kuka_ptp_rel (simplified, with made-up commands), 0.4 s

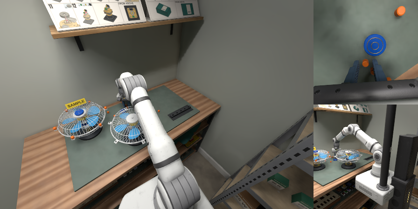R joints 1 58 63 0 58 30, 754 -10 32, 0 0 -100, 52 86 0, 30. Torso joints 519. Base. Camera -2 111 707, 66 -35 -67, -47 -88 0

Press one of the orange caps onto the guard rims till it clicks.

PTP_REL {A1 -0.02, A2 0.20, A3 -0.14, A4 0.00, A5 -0.01, A6 0.03}
GRIP(0.5)
